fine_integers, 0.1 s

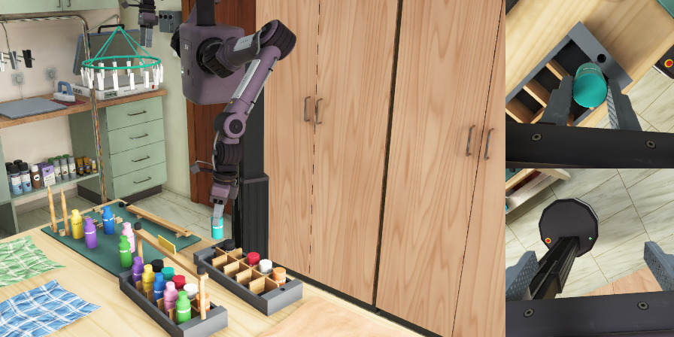R 222 -282 566, 12 6 -99, 2 -100 -6, 110. L 212 576 159, 15 -9 -98, -49 -87 0, 34. Base. Camera 636 1920 827, -35 -87 -34, -93 37 0
22248,-28227,56569,-30766,-200,-1853,11000,21163,57560,15886,29849,-7734,2618,3381,0,0,0

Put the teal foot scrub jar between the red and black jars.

22210,-28215,56577,-30752,-197,-1851,11000,17902,61048,15203,30044,-7301,2529,3095,-2,8,-1
